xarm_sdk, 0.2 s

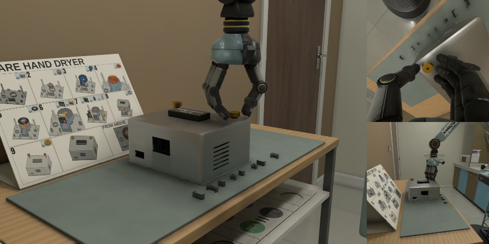R 617 -71 152, 0 0 -100, 55 84 0, 37, tips 0 -31 176, 30 28 178, 0 29 178, -30 28 178. Camera 14 625 339, 73 -64 -24, -66 -75 -1
arm.set_servo_cartesian([617.4, -71.1, 152.2, 179.9, 0.2, 146.9])
arm.set_gripper_position(208)
arm.move_thumb(0.0, -31.4, 176.1)
arm.move_index(30.3, 28.1, 178.1)
arm.move_middle(0.0, 29.3, 178.1)
arm.move_ring(-30.3, 28.3, 178.2)

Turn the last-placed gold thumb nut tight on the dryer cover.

arm.set_servo_cartesian([617.5, -71.0, 152.3, 179.9, 0.1, 170.4])
arm.set_gripper_position(207)
arm.move_thumb(0.0, -31.6, 175.4)
arm.move_index(30.3, 28.0, 178.0)
arm.move_middle(0.0, 28.9, 178.0)
arm.move_ring(-30.3, 28.2, 177.8)
